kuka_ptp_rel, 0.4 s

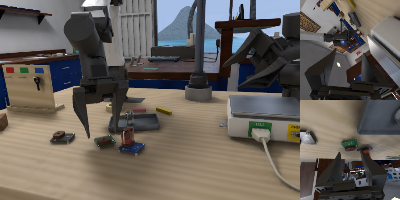R joints 13 8 122 17 78 -19, 428 -191 32, 48 33 -81, -58 81 -2, 56. L joints 29 -69 173 -3 61 36, 205 99 122, 51 -84 -17, 58 48 -65, 75. Camera 845 25 221, -94 -24 -26, -24 97 -3

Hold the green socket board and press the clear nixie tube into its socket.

R: PTP_REL {A1 0.27, A2 1.58, A3 1.61, A4 -0.97, A5 -1.06, A6 -1.94}
